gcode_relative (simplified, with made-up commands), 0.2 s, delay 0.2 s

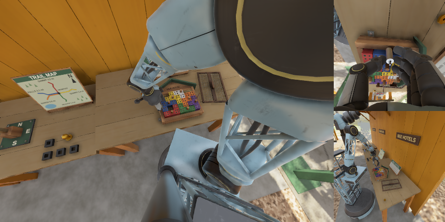R 307 390 126, 22 -17 -96, 77 64 6, 16, tips 0 -19 176, 30 19 178, 0 20 178, -30 18 178. Base. Camera -4 224 760, 39 14 -91, 34 -94 0

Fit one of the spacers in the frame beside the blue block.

G91 G1 X-0.1 Y-0.1 Z-0.5 A0.0 B0.0 C0.0 S1.0
